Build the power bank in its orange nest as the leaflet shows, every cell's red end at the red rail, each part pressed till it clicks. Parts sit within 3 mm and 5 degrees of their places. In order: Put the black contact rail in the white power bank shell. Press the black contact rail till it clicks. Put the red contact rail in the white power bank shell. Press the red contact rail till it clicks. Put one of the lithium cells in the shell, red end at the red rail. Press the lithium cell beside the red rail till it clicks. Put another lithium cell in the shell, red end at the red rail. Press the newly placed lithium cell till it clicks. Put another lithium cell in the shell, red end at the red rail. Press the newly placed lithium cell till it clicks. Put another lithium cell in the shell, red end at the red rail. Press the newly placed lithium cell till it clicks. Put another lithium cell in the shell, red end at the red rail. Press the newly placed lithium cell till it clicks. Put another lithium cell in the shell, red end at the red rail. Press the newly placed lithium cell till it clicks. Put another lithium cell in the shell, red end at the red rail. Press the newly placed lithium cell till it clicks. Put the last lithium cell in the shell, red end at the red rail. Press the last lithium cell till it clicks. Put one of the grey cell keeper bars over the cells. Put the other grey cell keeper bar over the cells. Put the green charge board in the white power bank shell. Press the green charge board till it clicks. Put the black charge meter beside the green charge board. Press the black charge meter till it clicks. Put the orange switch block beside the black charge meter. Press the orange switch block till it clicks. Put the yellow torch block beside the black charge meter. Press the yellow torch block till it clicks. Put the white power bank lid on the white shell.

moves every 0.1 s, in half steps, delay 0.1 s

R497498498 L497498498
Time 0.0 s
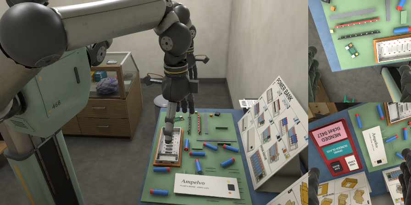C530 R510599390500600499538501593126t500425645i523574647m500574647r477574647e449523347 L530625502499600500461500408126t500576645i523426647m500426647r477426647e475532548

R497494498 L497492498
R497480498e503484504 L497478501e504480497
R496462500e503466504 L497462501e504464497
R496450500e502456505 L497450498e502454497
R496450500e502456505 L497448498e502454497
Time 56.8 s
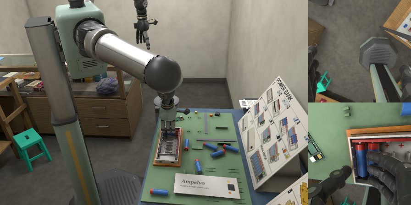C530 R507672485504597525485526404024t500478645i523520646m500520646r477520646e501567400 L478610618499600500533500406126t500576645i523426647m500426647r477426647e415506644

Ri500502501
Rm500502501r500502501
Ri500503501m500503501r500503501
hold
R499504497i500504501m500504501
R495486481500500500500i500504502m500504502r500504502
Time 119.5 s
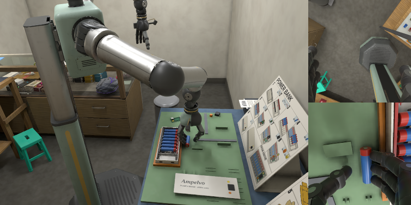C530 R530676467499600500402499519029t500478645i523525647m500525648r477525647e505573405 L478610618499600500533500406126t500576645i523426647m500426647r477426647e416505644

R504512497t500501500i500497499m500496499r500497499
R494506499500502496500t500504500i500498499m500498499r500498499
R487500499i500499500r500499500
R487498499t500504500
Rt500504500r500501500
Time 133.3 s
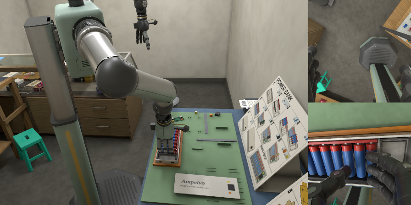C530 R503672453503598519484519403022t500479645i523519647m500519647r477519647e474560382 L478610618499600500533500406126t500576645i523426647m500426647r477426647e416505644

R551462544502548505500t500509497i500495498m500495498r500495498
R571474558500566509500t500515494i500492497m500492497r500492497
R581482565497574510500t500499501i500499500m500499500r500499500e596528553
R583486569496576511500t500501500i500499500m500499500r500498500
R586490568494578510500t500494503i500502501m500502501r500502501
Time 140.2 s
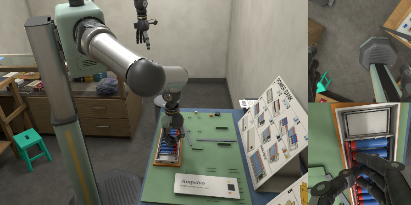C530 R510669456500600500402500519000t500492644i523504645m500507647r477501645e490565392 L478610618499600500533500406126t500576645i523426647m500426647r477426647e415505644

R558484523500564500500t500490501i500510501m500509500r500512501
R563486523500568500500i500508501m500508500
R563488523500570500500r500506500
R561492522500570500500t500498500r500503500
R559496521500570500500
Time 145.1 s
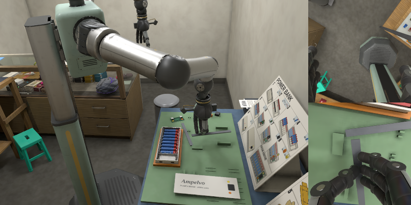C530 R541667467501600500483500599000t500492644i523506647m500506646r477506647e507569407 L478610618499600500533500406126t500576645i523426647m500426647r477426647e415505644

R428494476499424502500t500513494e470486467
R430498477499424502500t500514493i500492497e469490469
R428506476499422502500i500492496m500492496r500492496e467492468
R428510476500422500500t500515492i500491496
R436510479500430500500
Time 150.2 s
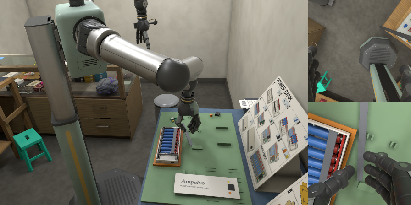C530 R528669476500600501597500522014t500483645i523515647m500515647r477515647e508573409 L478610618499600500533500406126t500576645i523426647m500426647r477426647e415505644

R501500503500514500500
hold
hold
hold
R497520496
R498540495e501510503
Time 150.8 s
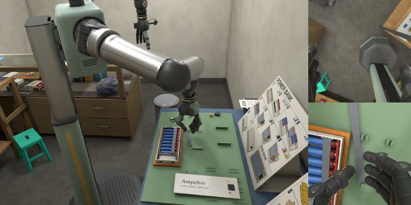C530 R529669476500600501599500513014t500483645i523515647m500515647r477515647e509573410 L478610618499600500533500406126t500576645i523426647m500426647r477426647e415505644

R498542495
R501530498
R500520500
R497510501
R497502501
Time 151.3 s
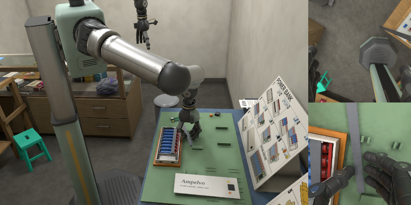C530 R529678476500600500599500513014t500483645i523515647m500515647r477515647e509576411 L479610618499600500533500406126t500576645i523426647m500426647r477426647e415505644

hold
hold
Rt500503500i500496500m500496500r500497500
R497498501t500504500i500495500m500495500r500495500
Rt500505500i500495500m500495500
Rt500505500i500495500m500494500r500495500
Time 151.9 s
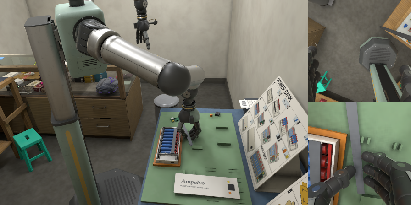C530 R529678476500600500599500513009t500486645i523512647m500512647r477512647e509576411 L478610618499600500533500406126t500576645i523426647m500426647r477426647e415505644

Rt500502500i500495500m500494500r500495500
Rt500499500i500494500m500494500r500500499
Rt500504498i500497498m500497498r500498498
Rt500506498r500498499
Rt500507498i500498498m500498498r500497500
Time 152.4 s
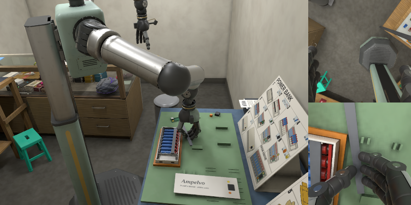C530 R529678476500600501599500513003t500487645i523507647m500508647r477509646e509576411 L478610618499600500533500406126t500576645i523426647m500426647r477426647e415505644

hold
R498500499t500505498m500498499
R498498499t500504498i500498500m500497499r500497499
Rt500505498
R498496499i500497499m500497499r500496498
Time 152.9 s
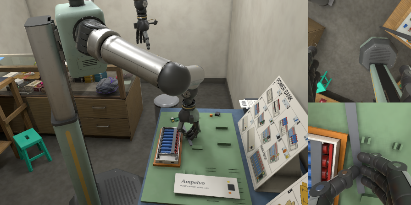C530 R529678476500600500599500513000t500491644i523506646m500507646r477508646e509576411 L478610618499600500533500406126t500576645i523426647m500426647r477426647e415505644

R498488499t500506497m500497499
R497478501501498498500t500507497m500496499
R493464501500494500500t500508496i500496498r500496498
R489454499500484500500t500509496m500495498
R485462498500460500500i500495498
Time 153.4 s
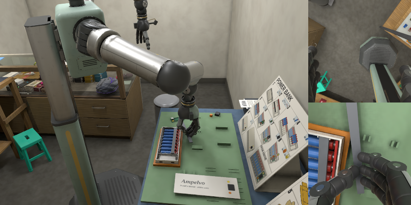C530 R528673476500600501599500515000t500492644i523506646m500506646r477507646e509575410 L478610618499600500533500406126t500576645i523426647m500426647r477426647e415505644

R482480499500438500500t500510495r500495498
R478490499500428500500t500511495m500494498
R476494498500428500500t500512494i500494497m500494497r500494498e500488496
R474494497500426500500t500513494i500493497
R474494497500426500500t500513493m500493497r500493497
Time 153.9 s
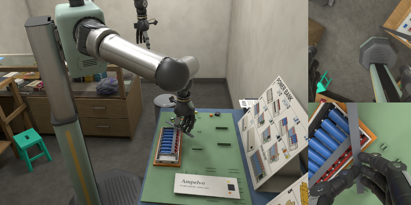C530 R523668475500600501572499569000t500492644i523506646m500506646r477507646e508571408 L478610618499600500533500406126t500576645i523426647m500426647r477426647e415505644

R474496497500426500500t500514493
R474496497500426500500t500515492i500492496m500492496
R474498497500426500500r500492496
R473498499500426500500t500516491i500491496m500491496
R473500499500426500500t500517491r500491496
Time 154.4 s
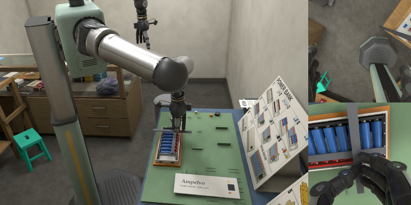C530 R517667475500600501519500598000t500492644i523506646m500506646r477506646e507571406 L478610618499600500533500406126t500576645i523426647m500426647r477426647e415505644

R474500497500426500500e500496500
R474502497500426500500e501494498
R474502497500426500500
R473502499500424500500
R474502497500426500500
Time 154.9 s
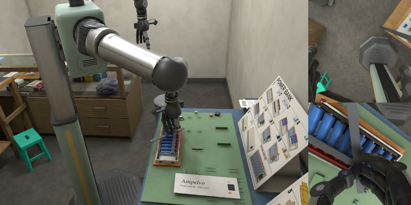C530 R510668474499600500445500584000t500492644i523506646m500506646r477506646e506570406 L478610618499600500533500406126t500576645i523426647m500426647r477426647e415505644

R474504497500426500500
R474504497500428500500
R476504498501434498500
R478504499501440498500
R485502498500456500500e503496502
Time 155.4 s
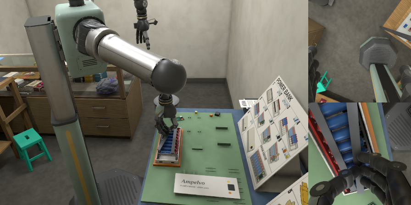C530 R504669474500600500407500538000t500492644i523506646m500506646r477506646e505572405 L478610618499600500533500406126t500576645i523426647m500426647r477426647e415505644

R489500499500472500500
R496500500500488500500
hold
R498498499500500500500
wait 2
R497504501502498501500
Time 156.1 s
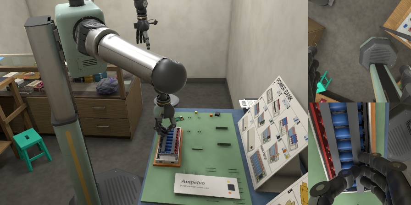C530 R502669473500600500401500515000t500492644i523506646m500506646r477506646e505571405 L478610618499600500533500406126t500576645i523426647m500426647r477426647e415505644

R499510502503498502500
R497510501
R498506499
R498504499
R497502501
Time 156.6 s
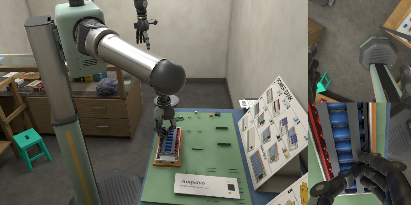C530 R502671474499600501401499514000t500492644i523506646m500506646r477506646e505572405 L478610618499600500533500406126t500576645i523426647m500426647r477426647e415505644

R498502503
R498502503
R499506502
R498508499
R499508497
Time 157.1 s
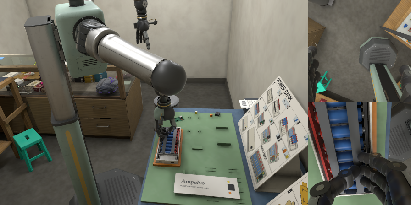C530 R502672474499600501401499514000t500492644i523506646m500506646r477506646e505573405 L478610618499600500533500406126t500576645i523426647m500426647r477426647e415505644

R499510497
hold
hold
R497504496r500492496
R497496496t500511494i500495498m500495498r500495498
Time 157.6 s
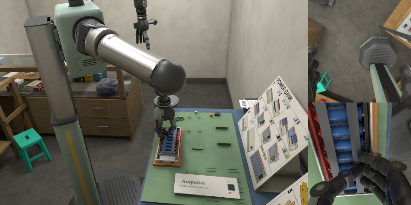C530 R502673474499600501401499514000t500492644i523506646m500506646r477506646e505573406 L478610618499600500533500406126t500576645i523426647m500426647r477426647e415505644

R497486496t500501499i500502500m500502500r500502500
R498476499499500497500t500494501i500507501m500507501r500507501
R497474501t500492502i500508501m500507501r500508501
R497482501498498499500
R498490499t500496501i500503500r500503500
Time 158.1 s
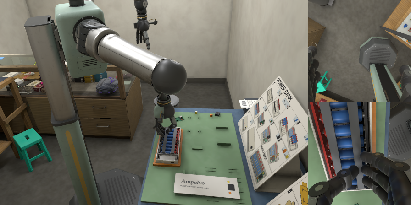C530 R502669474500600501401500514002t500490644i523510646m500510646r477510646e505571405 L479610618499600500533500406126t500576645i523426647m500426647r477426647e415505644

hold
hold
hold
Rt500499500i500501500m500501500
Rt500491503i500513503m500509502r500512503
Rt500476505i500540505m500528505r500540505
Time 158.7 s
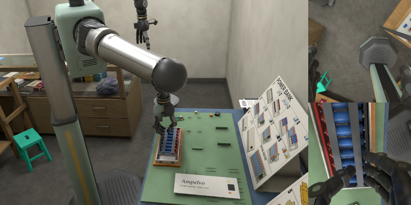C530 R502668474500600500401500514011t500485645i523514647m500514647r477514647e506571406 L478610618499600500533500406126t500576645i523426647m500426647r477426647e415505644

Rt500453503i500566495m500547502r500567495
Rt500448498i500571482m500550498r500566486
Rt500459495i500544484m500536495r500545483
Rt500478494i500520489r500521489
Rt500490496i500513490r500513491
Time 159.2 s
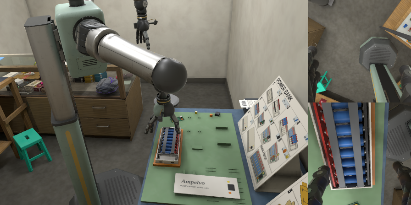C530 R502668474500600500401500514115t500434649i523590639m500568649r477587640e506571406 L478610618499600500533500406126t500576645i523426647m500426647r477426647e415505644

Rm500502499r500510492
R499500502t500499499m500499499
R505496516500496500500t500503499m500495499
R511492534500492500500t500507500m500492500e533494539
R516490541500492500500t500509500m500490500e542482548
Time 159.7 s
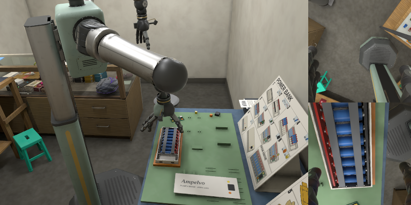C530 R502668475500600500401500513126t500426645i523602630m500573647r477601630e507571407 L478610618499600500533500406126t500576645i523426647m500426647r477426647e415505644

R516492541500490500500t500511500m500490500e539480549
R514492540500490500500m500489500e536482547
R514492540500490500500t500507499m500489499e532488550
R514492540500490500500t500506499m500489499e528494545
R514494540501490498500t500506500m500489500e527486547
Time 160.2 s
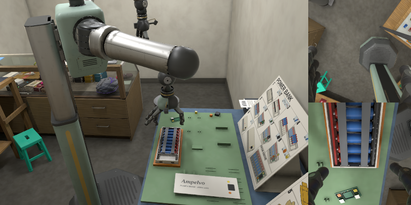C530 R507666486500600500400500505100t500439646i523602629m500557647r477602629e517567420 L479610618499600500533500406126t500576645i523426647m500426647r477426647e415505644

R516496541501490498500t500507500m500489501e526484549
R515498538500490500500t500508500m500494501e522488547
R514502540500490500500t500509500m500495500e520496543
R517504539500490500500t500509500m500497500
R515506538500490500500t500509500
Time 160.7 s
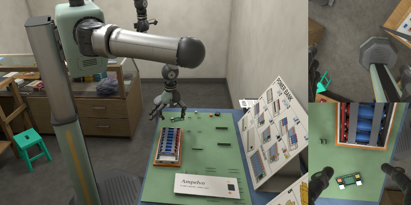C530 R511665497500600500400500495077t500448645i523603629m500543647r477602629e523564432 L478610618499600500533500406126t500576645i523426647m500426647r477426647e415505644

R515506538500490500500t500499500i500499501m500495500r500500501
R514506540501490498500t500497500i500501500m500499500r500501500
R515508538501492498500t500500499
R515508536500492500500t500504500
R511506529500492500500
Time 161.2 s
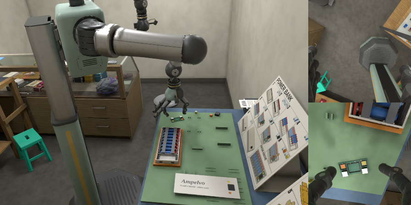C530 R516667509500600500401500485068t500453645i523603629m500539647r477602629e527566443 L478610618499600500533500406126t500576645i523426647m500426647r477426647e415505644

R508504523t500501500m500500499
R504502514502496501500t500503500i500499500m500494499r500498501
Rt500501500i500501499m500501500r500499500
Rt500502500i500502498r500501500
hold
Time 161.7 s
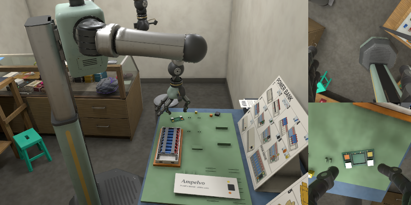C530 R518669514500600500402500480062t500457645i523600632m500537646r477601630e528566448 L478610618499600500533500406126t500576645i523426647m500426647r477426647e415505644

hold
R499522497501496498500
R498544495500492496500t500501500
R498542495
R497530498
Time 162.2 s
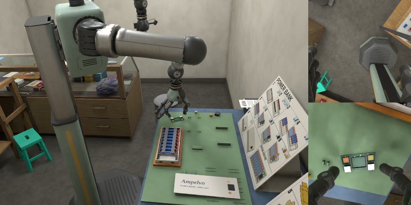C530 R518673514501600500403501478064t500457645i523601631m500540647r477603629e527569448 L478610618499600500533500406126t500576645i523426647m500426647r477426647e415505644

R498520499
R498512499
R498504499
hold
hold
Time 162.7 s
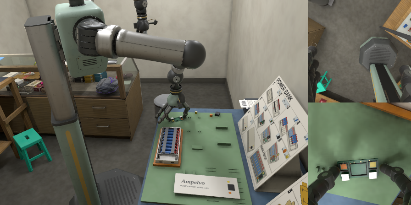C530 R518678514501600500403501477064t500458645i523601631m500540646r477603629e527572449 L478610618499600500533500406126t500576645i523426647m500426647r477426647e415505644

hold
Rt500503500i500502498m500497501
R498500499t500507500m500493501
Rt500510500m500490501
Rt500501500m500498500
Rt500503499i500501499m500491499r500498502
Rt500503499i500499501m500490498r500494505
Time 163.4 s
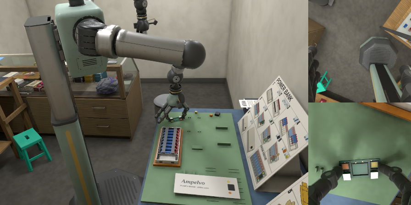C530 R518678514501600500403501477057t500464645i523600631m500538647r477603629e527572449 L478610618499600500533500406126t500576645i523426647m500426647r477426647e415505644

Rt500505499i500497502m500489499
Rt500505499i500497502m500490499r500494505
Rt500505499i500497502m500490499r500494505
Rt500506499i500494505m500489498r500494505
Rt500506499i500493505m500488498r500494504
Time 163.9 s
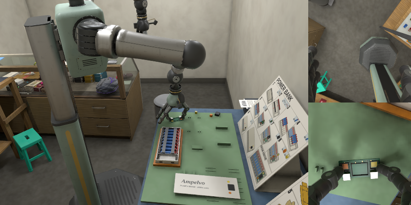C530 R518678514501600500403501477051t500466644i523596634m500535646r477596635e527572449 L478610618499600500533500406126t500576645i523426647m500426647r477426647e415505644

Rt500506500m500487498r500497502
R501500498r500498502
R501498498i500495503r500495503
R501490498i500494503r500496502
R501478498t500505499i500494503r500499500e503482502
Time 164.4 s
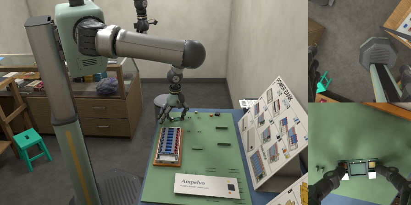C530 R518678514501600500403501477046t500468644i523589640m500532646r477591639e527572449 L478610618499600500533500406126t500576645i523426647m500426647r477426647e415505644

R497460494500506500500i500495503
R494448485500516500500i500495502
R491458470500538500500
R489474453500562500500r500505497
R487488445500574500500i500498501
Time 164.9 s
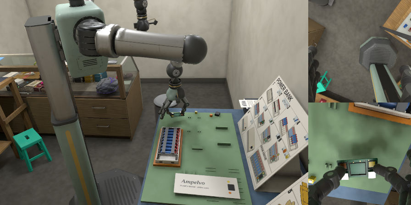C530 R518669511502600500400502491044t500468645i523579644m500529646r477584643e527566444 L478610619499600500533500406126t500576645i523426647m500426647r477426647e415505644

R486492442500578500500e483498447
R487492445500578500500
R487492445500576500500
R485492444500576500500
R485492444500576500500
